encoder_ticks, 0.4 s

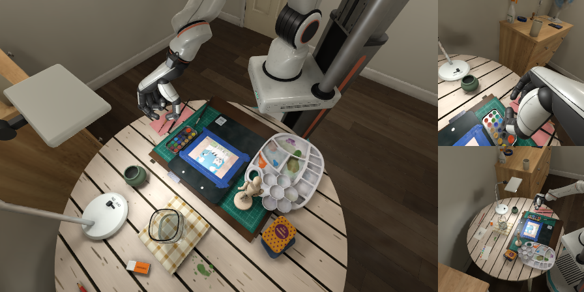R joints -24 7 129 -36 12 78, 555 249 115, 0 41 -91, 95 -29 -13, 10, tips 25 43 154, 25 88 156, 9 61 104, -14 57 93, -30 56 84. Torso joints 429. Camera 402 651 596, -5 -50 -86, -99 10 0
1770,2123,3511,1641,2189,2934,10,25,43,154,25,88,156,9,61,104,-14,57,93,-30,56,84,429

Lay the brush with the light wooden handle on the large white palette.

1775,2146,3480,1476,2331,2975,11,25,43,155,25,90,156,9,62,106,-14,57,95,-30,56,84,429
